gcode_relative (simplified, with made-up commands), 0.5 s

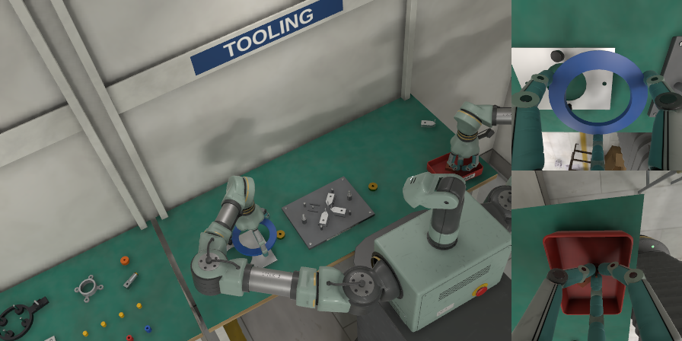R 370 -396 32, 0 0 -100, -81 59 0, 6, tips 0 -11 146, 10 6 146, -9 5 146. L 471 330 81, 0 0 -100, 50 -87 0, 138, tips 0 80 147, 67 -36 148, -66 -35 148. Base. Camera -482 547 1535, 62 -18 -76, -45 -88 -16

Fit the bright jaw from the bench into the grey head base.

T1 G91 G1 X37.0 Y-6.0 Z41.8 A0.0 B0.1 C-1.3 S44.7
T1 M100 (thumb) 0.0 -14.0 -0.2
T1 M100 (index) 11.9 7.5 -0.1
T1 M100 (middle) -12.0 6.9 -0.4
T2 G91 G1 X0.0 Y0.0 Z0.0 A0.0 B0.0 C0.0 S122.5
T2 M100 (thumb) 0.0 -1.1 0.0
